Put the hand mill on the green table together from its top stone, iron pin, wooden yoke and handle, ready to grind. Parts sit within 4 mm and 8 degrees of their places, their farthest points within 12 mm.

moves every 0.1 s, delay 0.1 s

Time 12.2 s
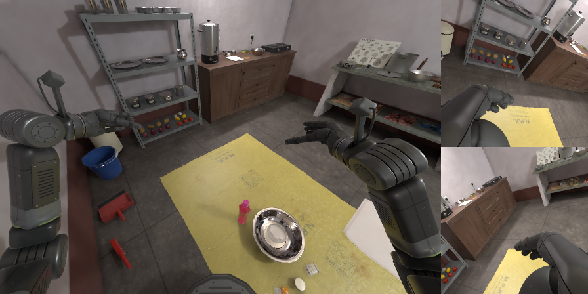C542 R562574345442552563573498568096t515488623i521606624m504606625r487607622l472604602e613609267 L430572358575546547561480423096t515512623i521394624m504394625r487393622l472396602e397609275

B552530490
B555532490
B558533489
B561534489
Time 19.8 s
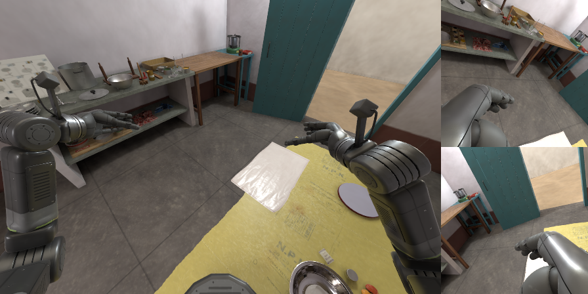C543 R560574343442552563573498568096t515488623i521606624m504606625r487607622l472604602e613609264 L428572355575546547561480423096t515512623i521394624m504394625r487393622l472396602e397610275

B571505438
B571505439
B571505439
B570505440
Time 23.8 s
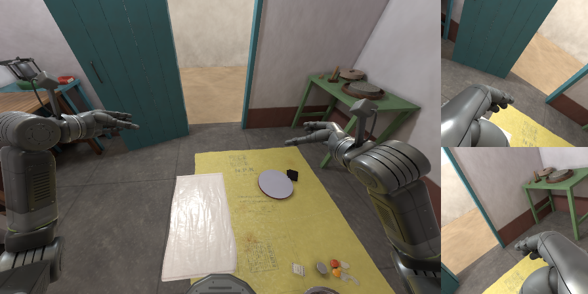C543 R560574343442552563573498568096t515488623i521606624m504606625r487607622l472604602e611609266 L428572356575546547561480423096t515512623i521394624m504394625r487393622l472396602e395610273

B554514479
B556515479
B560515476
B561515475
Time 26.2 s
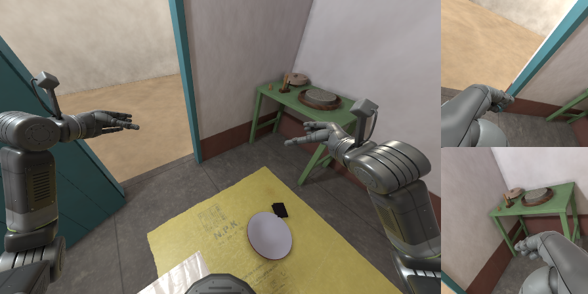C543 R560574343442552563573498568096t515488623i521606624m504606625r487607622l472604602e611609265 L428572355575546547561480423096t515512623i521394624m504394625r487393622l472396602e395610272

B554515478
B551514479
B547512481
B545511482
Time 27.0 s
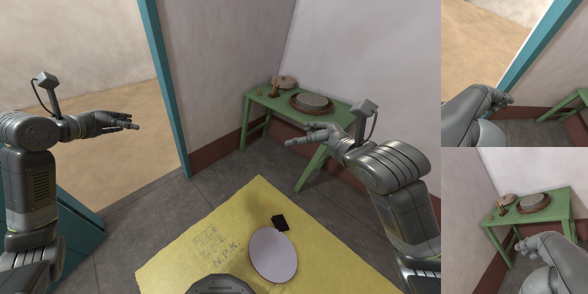C543 R560574343442552563573498568096t515488623i521606624m504606625r487607622l472604602e612609264 L428572355575546547561480423096t515512623i521394624m504394625r487393622l472396602e396610270

B525507490
B521505492
B516504494
B512503495
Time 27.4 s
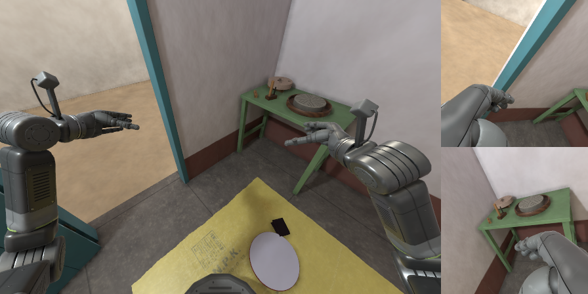C543 R560574343442552563573498568096t515488623i521606624m504606625r487607622l472604602e612609263 L428572355575546547561480423096t515512623i521394624m504394625r487393622l472396602e396610269

B508502497
hold
B503502497
B508506491
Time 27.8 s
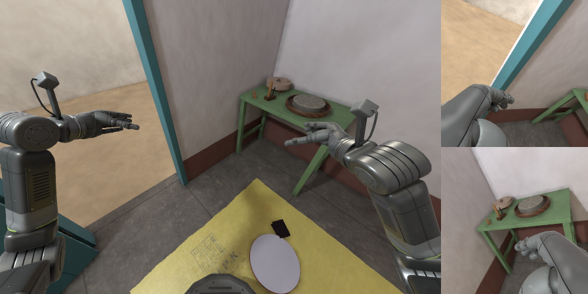C543 R560574343442552563573498568096t515488623i521606624m504606625r487607622l472604602e612609262 L428572355575546547561480423096t515512623i521394624m504394625r487393622l472396602e396610268

B516510483
B523513476
B529517469
B535521463
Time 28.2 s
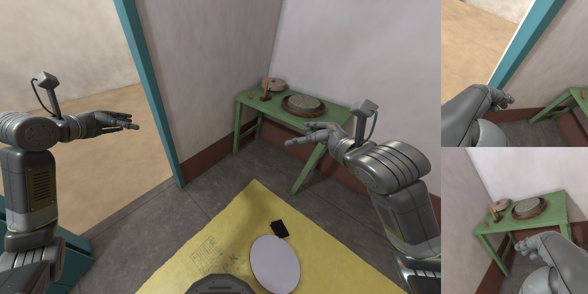C543 R560574343442552563573498568096t515488623i521606624m504606625r487607622l472604602e611609264 L428572356575546547561480423096t515512623i521394624m504394625r487393622l472396602e396610272

B541524457
B546526452
B550528447
B554530443
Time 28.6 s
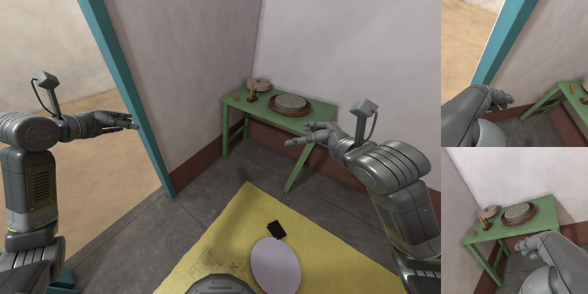C543 R560574343442552563573498568096t515488623i521606624m504606625r487607622l472604602e611609264 L428572356575546547561480423096t515512623i521394624m504394625r487393622l472396602e395610274

B557531440
B561533437
B562534436
B563535434
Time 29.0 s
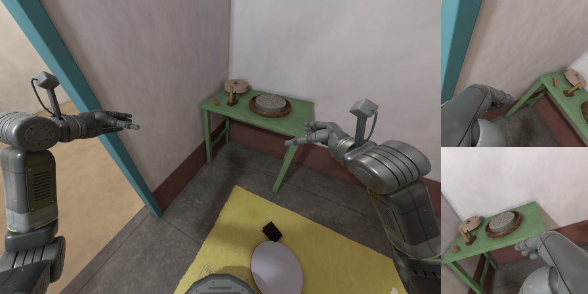C543 R560574343442552563573498568096t515488623i521606624m504606625r487607622l472604602e611609264 L428572356575546547561480423096t515512623i521394624m504394625r487393622l472396602e395610275

B562534434
B562533435
L502500499 B561533437
B559532439
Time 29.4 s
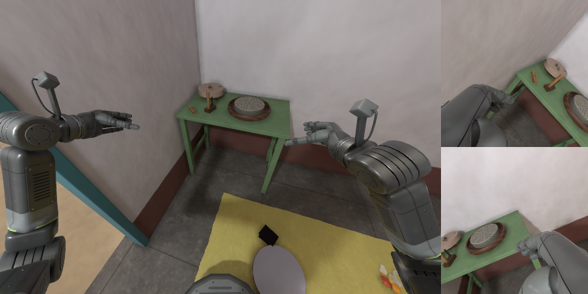C543 R560574343442552563573498568096t515488623i521606624m504606625r487607622l472604602e611609264 L428572355575546547561480423096t515512623i521394624m504394625r487393622l472396602e396610274

B555531441
B552529445
B547527450
B542524456
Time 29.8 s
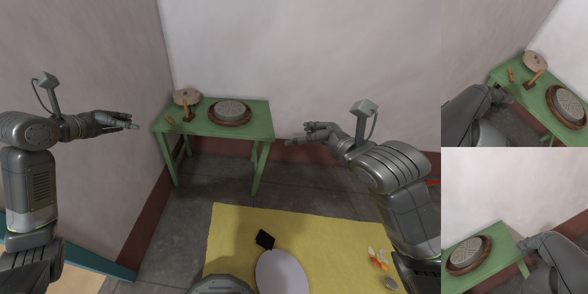C543 R560574343442552563573498568096t515488623i521606624m504606625r487607622l472604602e612609263 L428572355575546547561480423096t515512623i521394624m504394625r487393622l472396602e396610272

B537521461
B531517467
B524513474
B517510481
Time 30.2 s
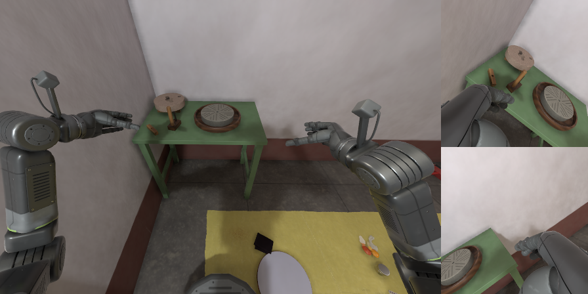C543 R563573342443552563573497569096t515488623i521606624m504606625r487607622l472604602e618609260 L431573355576545547561479423096t515512623i521394624m504394625r487393622l472396602e401609270

B511507488
hold
hold
hold
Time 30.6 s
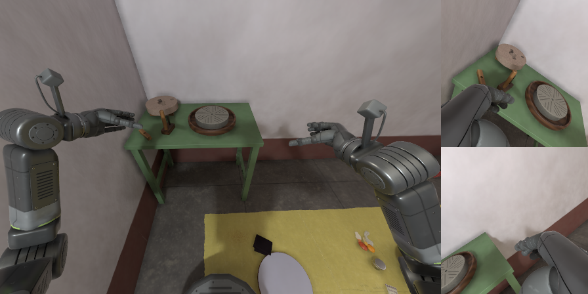C543 R564574343442552563573498568096t515488623i521606624m504606625r487607622l472604602e617609260 L432572355575546547561480423096t515512623i521394624m504394625r487393622l472396602e400609269

hold
hold
hold
hold
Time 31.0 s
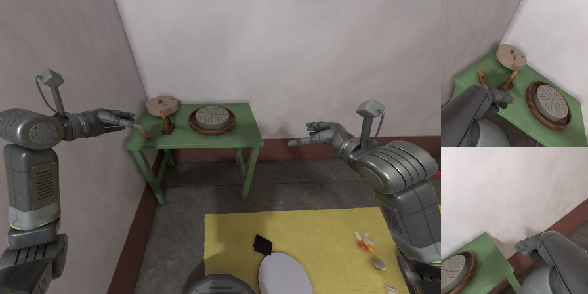C543 R564574343442552563573498568096t515488623i521606624m504606625r487607622l472604602e617609261 L432572355575546547561480423096t515512623i521394624m504394625r487393622l472396602e400609270

hold
hold
R496505504498501502500t500501500i500499500m500499500r500499500l500499500 L506502504498499500500
R488509511495502504500t500502501i500498501m500497500r500497500l500498501 L510505509496498499500
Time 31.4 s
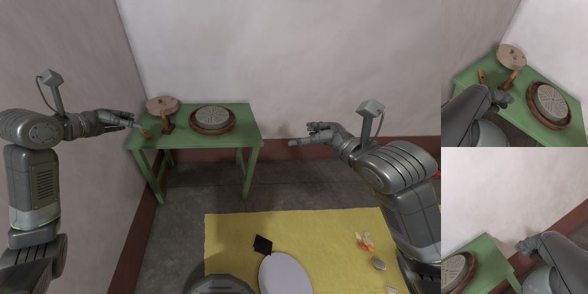C543 R563574344442552563573499568096t515488623i521605624m504606625r487607622l472604602e616609262 L432572356575546547561479424096t515512623i521394624m504394625r487393622l472396602e401609271

R479515520492504507500t500509502i500495501 L516509516494497499500
R473518525490506509500t500503501i500497501r500498500 L519512521492497498500
R468521529489506511500m500498500r500498500l500498501 L524515525490496498500
R465521530488506511500t500500499i500498500m500497500r500498500l501500500 L527516527489495498500
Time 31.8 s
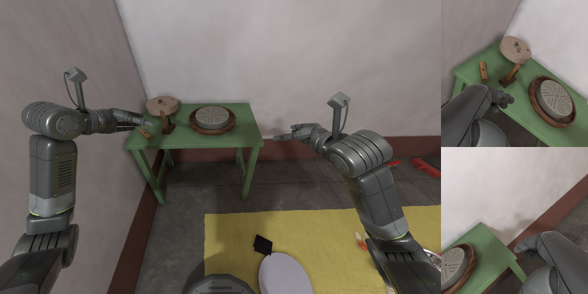C543 R552581353440553560577517562095t515493624i521602625m504603625r488603622l472602603e604612275 L439577364574549545564469429096t515512623i521394624m504394625r487393622l472396602e406607278

R465522531487507511500t500504501m500499500r500497500l500498501 L529516528489494498500
R465522530487507512500t500514502i500493501m500497500r500496500l500497502e452498533 L529516528489494498500
R465522530488507512500t500502500i500499500m500499500l500499501e454496528 L528516528489494497500
R464522530488507512500t500512501i500494501m500496500r500496500l500496502 L528516529489495497500
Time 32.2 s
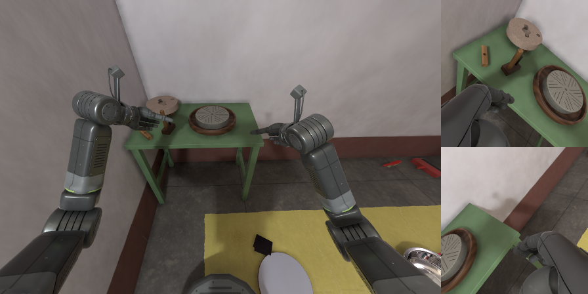C543 R536589366437554556577540549082t515502626i521596626m504600625r488599622l472600605e586612286 L450583376573554543567456440096t515512623i521394624m504394625r487393622l472396602e417603288

R464522530488506511500t500495498i500501499m500498500r500498500l501500500e459489524 L528516528489495498500
R464522530488506511500t500501500i500499500m500498500r500496500l500496502e472481525 L527516528489495498500
R467521530488507511500t501516500i500491501m500494500e481474526 L525514526490494498500
R469520528488507511500t500500499i500497500m500495500r500497500l500498501e482472525 L523513523491495498500
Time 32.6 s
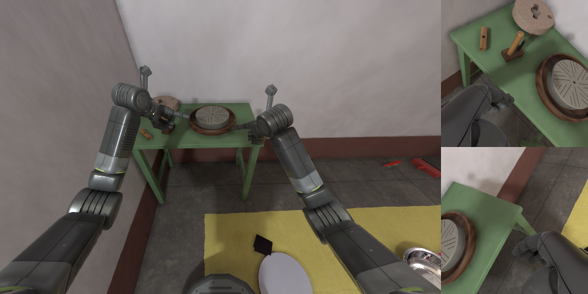C543 R521598379433553552573559533076t515504625i521594626m504597625r488595622l472597606e576606295 L461590387572558539570445453096t515512623i521394624m504394625r487393622l472396602e428597297

R474517524490506510500t500499499i500501499m500499500l500498501e477477519 L520511518493496499500
R478515519492504508500t500506499i500496499m500496500r500498500l500498501e473484514 L516509515494497499500
R483512514494503506500t500496499i500501499m500498500r500499500 L512506511495498499500
R488508510496502504500m500498500 L509505508496498499500e500491505
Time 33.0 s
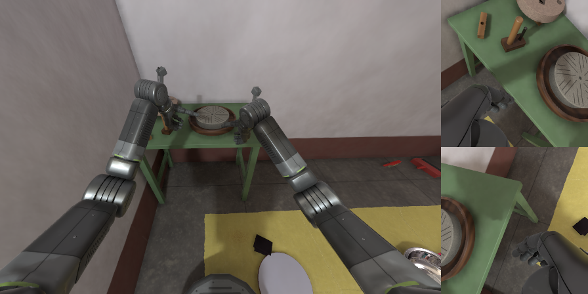C543 R510604387431552550568571520065t516510625i521589626m504592625r488593622l472594607e568599300 L467594394571560536570440462096t515512623i521394624m504394625r487393622l472396602e435592302

R495504505498502503500 L506502504e495495502
Rt500496500 Le493499499
hold
hold
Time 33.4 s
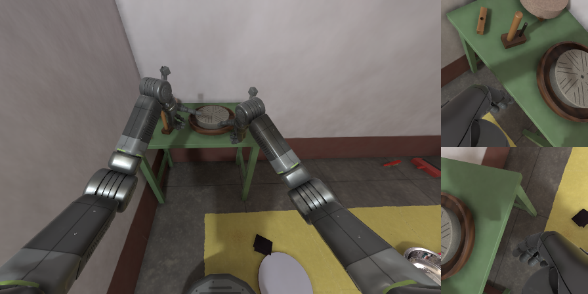C543 R509605389430551551566573518076t515501624i521592625m504592625r488593622l472594607e566598301 L469595396571560536570439463096t515512623i521394624m504394625r487393622l472396602e436590303

hold
L501501499
hold
R502501498
L502501498
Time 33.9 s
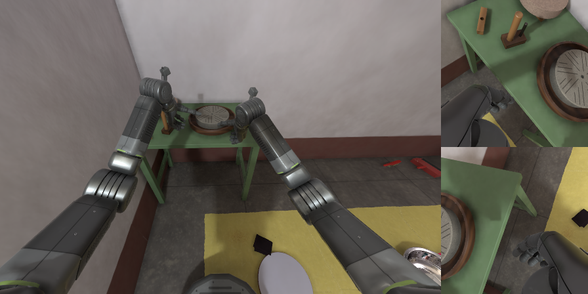C543 R509605389430551551566573518076t515501624i521592625m504592625r488593622l472594607e566599301 L469595395571560536570439463096t515512623i521394624m504394625r487393622l472396602e436590303

hold
R502500499
hold
hold
R501499499 L501499499
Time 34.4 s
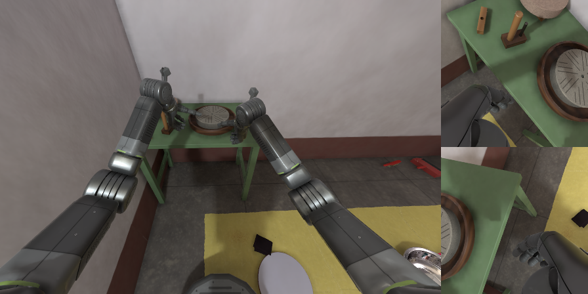C543 R509605388430551551566573518076t515501624i521592625m504592625r488593622l472594607e567599301 L469595395571560536570439463096t515512623i521394624m504394625r487393622l472396602e436590303

Re492499505 L501498499e494503501
Re492503508 Le494507503
Re492507510 Le494511505
R501499499e492509512 Le494513507
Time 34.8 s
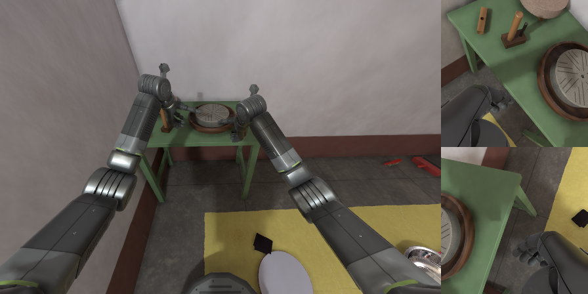C544 R509601387431551551567573518076t515501624i521592625m504592625r488593622l472594607e566597301 L469591394571560536570439464096t515512623i521394624m504394625r487393622l472396602e435589303

Re492510513 Le494513508
Re492510512 Le494513508
R501500499e492508511 L501499499e494512507
Re492506509 Le494510505
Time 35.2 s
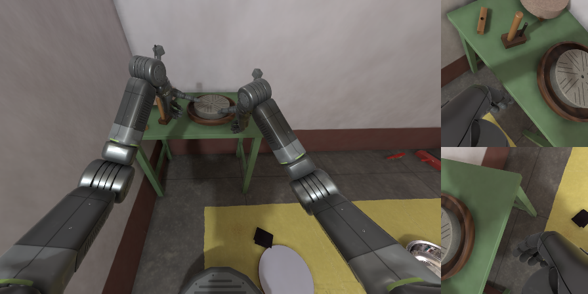C546 R509593382431551551566573518076t515501624i521592625m504592625r488593622l472594607e566594300 L469582389571560536570439464096t515512623i521394624m504394625r487393622l472396602e435585302

R501501499 L502501499
hold
hold
hold
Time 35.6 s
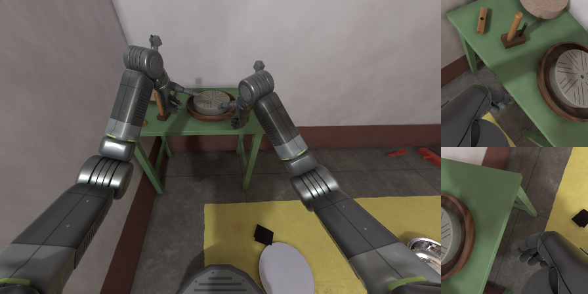C546 R509591381430551551566573518076t515501624i521592625m504592625r488593622l472594607e566593300 L469580388571560537570439463096t515512623i521394624m504394625r487393622l472396602e435584302

hold
R501501499 L501501500
hold
B502500501
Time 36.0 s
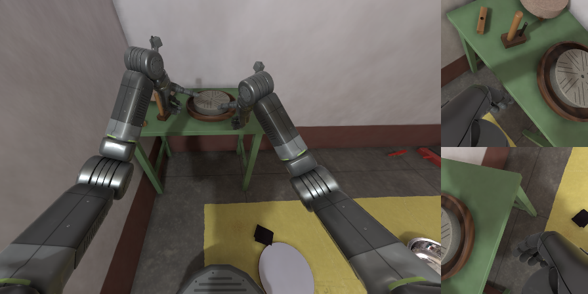C546 R509591381430551551566573518076t515501624i521592625m504592625r488593622l472594607e566593300 L469581388571560536570439463096t515512623i521394624m504394625r487393622l472396602e435584301

B507500502
B514500504
B521500507
B527500509
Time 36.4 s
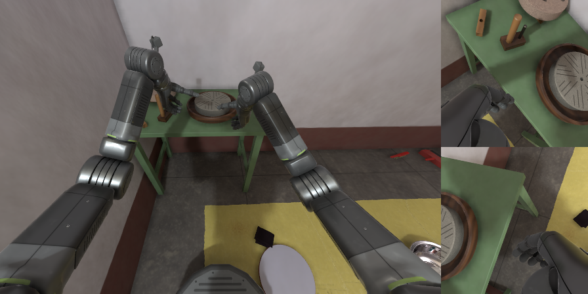C546 R509591382431551551566573518076t515501624i521592625m504592625r488593622l472594607e566593301 L469581389571560536570439463096t515512623i521394624m504394625r487393622l472396602e435584303

B532500510
B538501512
B543501514
B547501515
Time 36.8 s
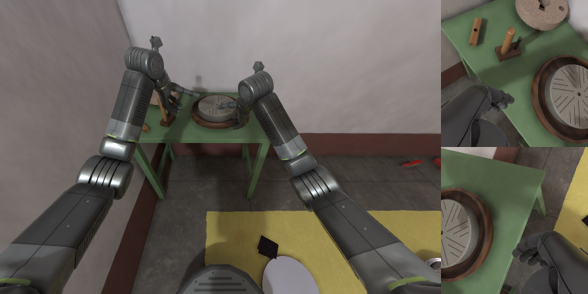C546 R509591382430551551566573518076t515501624i521592625m504592625r488593622l472594607e566593301 L469580389571560536570439463096t515512623i521394624m504394625r487393622l472396602e435584302

B550500516
B554501518
B557501519
B560501519
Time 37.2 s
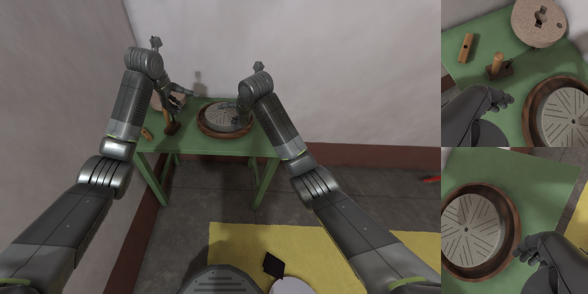C546 R509591381430551551566573518076t515501624i521592625m504592625r488593622l472594607e566593300 L469581388571560536570439463096t515512623i521394624m504394625r487393622l472396602e435584302

B562501520
B561501520
B562501520
B561501519
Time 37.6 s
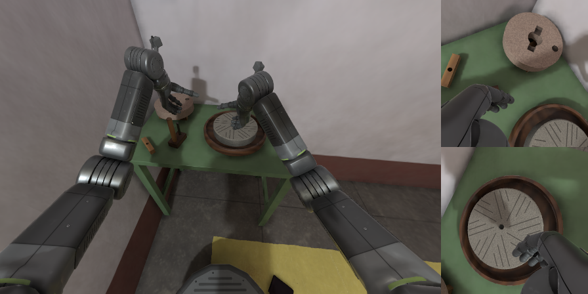C546 R509591381430551551566573518076t515501624i521592625m504592625r488593622l472594607e566593300 L469581388571560536570439463096t515512623i521394624m504394625r487393622l472396602e435584302

B560501519
B559501519
B557501519
B553501517
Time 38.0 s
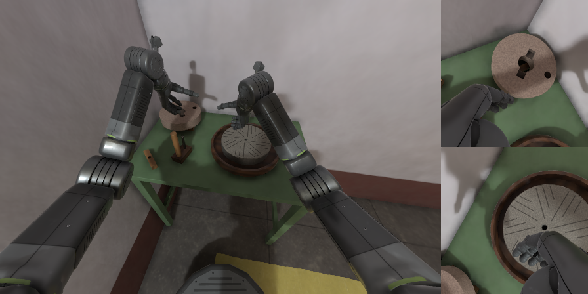C546 R509591381430551550566573518076t515501624i521592625m504592625r488593622l472594607e566593300 L469581388571560536570439464096t515512623i521394624m504394625r487393622l472396602e435584301

B550501516
B546501515
B542501514
B537500512
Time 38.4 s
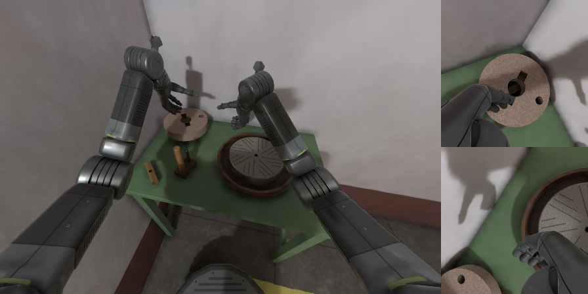C546 R509591381430551551566573518076t515501624i521592625m504592625r488593622l472594607e566593299 L469581388571560536570439464096t515512623i521394624m504394625r487393622l472396602e435584301

B531500510
B525500508
B519500506
B513500504
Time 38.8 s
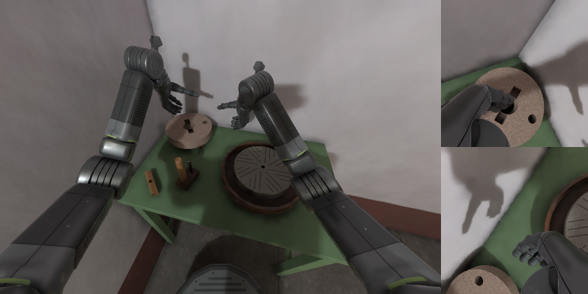C546 R509591381430551551566573518076t515501624i521592625m504592625r488593622l472594607e566593299 L469581388571560536570439463096t515512623i521394624m504394625r487393622l472396602e435584301

B506500502
hold
hold
hold
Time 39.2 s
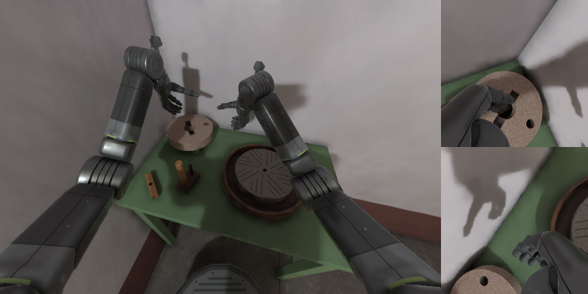C546 R509591381430551551566573518076t515501624i521592625m504592625r488593622l472594607e566593300 L469580388571560536570439463096t515512623i521394624m504394625r487393622l472396602e435584302

hold
hold
hold
hold
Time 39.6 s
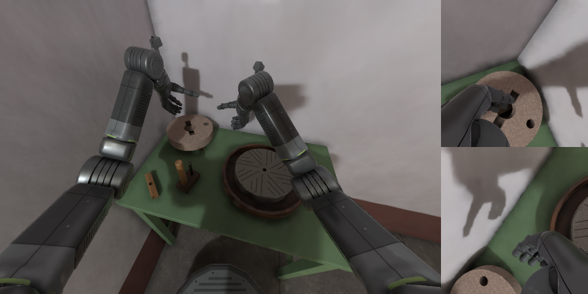C546 R509591381430551551566573518076t515501624i521592625m504592625r488593622l472594607e566593300 L469581388571560536570439463096t515512623i521394624m504394625r487393622l472396602e435584301

R501501499 L501500499
R498504502498501502500 L498504499
R493509507496502504500 L495509500499499500500
R485514514493503507500 L491514501497498499500
R478519519491504508500 L489517501496498499500
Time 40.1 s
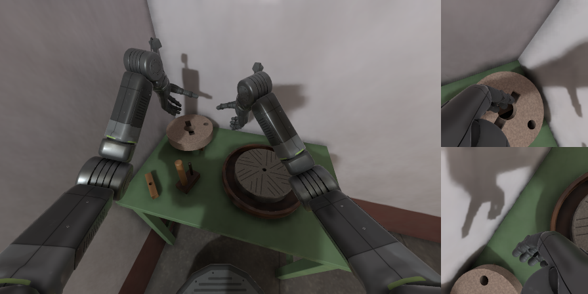C546 R507593383430550550564576514076t515501624i521592625m504592625r488593622l472594607e562592301 L467583388571560536571439465096t515512623i521394624m504394625r487393622l472396602e434585301

R471524522490504509500e470474511 L485521501496498499500
R469528522490504509500e474467512 L483523500495497499500
R480535516493503507500e483474508 L483522500495497499500
R492540508497502504500e491488504 L485518499495497499500
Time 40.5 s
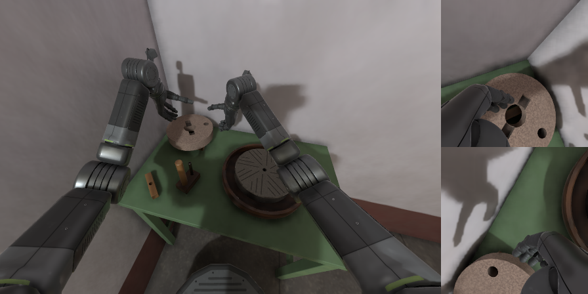C546 R495603392426549547555584499076t515501624i521592625m504592625r488593622l472594607e555582304 L461591389571561535570435471096t515512623i521394624m504394625r487393622l472396602e432587299

R500539503e497496501 L487515498495497500500
R503534500e497498502 L489512497495497500500
R503524499500500500500e495497501 L491508498496498499500
R502517498e492497501 L494506498497498499500
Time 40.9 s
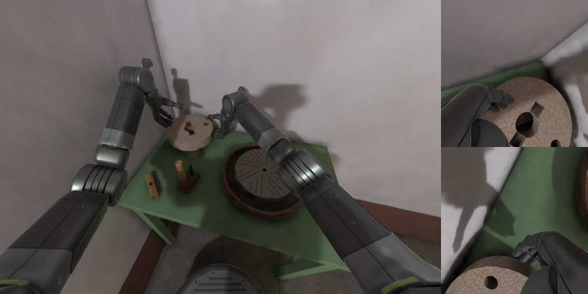C546 R494618395426548547553585498076t515501624i521592625m504592625r488593622l472594607e557583304 L455598389570563533571433479096t515512623i521394624m504394625r487393622l472396602e430588299

R501509498e490496501 L498503498499499500500
Re489496501
L501500499
hold
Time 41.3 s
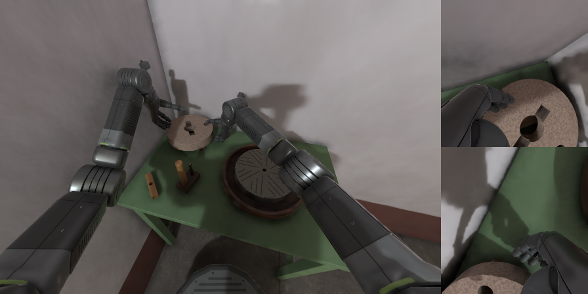C546 R494622395426548547553585497076t515501624i521592625m504592625r488593622l472594607e557583304 L454599388570563533571432481096t515512623i521394624m504394625r487393622l472396602e430588298

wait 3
L502499499
hold
hold
L501500498
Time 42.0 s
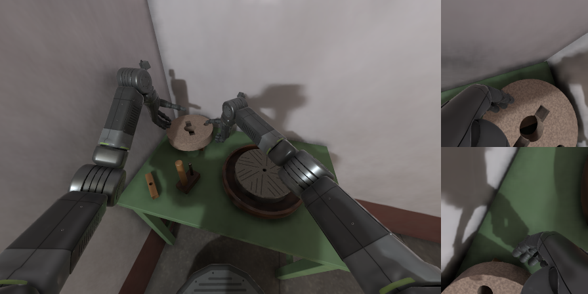C546 R494622394426548547553585497076t515501624i521592625m504592625r488593622l472594607e557583304 L454599388570563533571432481096t515512623i521394624m504394625r487393622l472396602e430588298

hold
hold
R496506498t500502500i500498500m500499500r500498500l500499501
R491512499500501500500t500503500i500496500m500497500r500497500l500498501e480491502
R487512501t500506501i500496501m500498500r500496500l500497501e475486503
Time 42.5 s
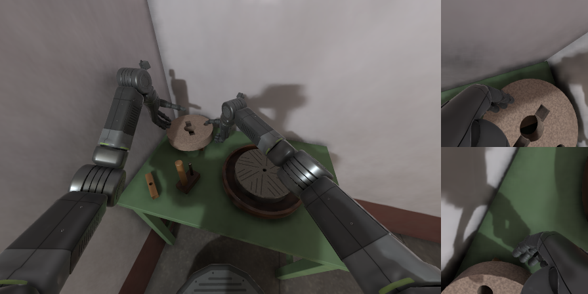C546 R491624394426548547553585497073t515503624i521591625m504591625r488591622l472593608e555583304 L454599388570563533571432481096t515512623i521394624m504394625r487393622l472396602e430588298

R489505503t501519500i500489501m500495500e473483503
R494502501t500503500i500497500m500499500e477487501
Rt500512499i500493500m500496500e484492500
Rt499491499i500504499m500501500 L502500499
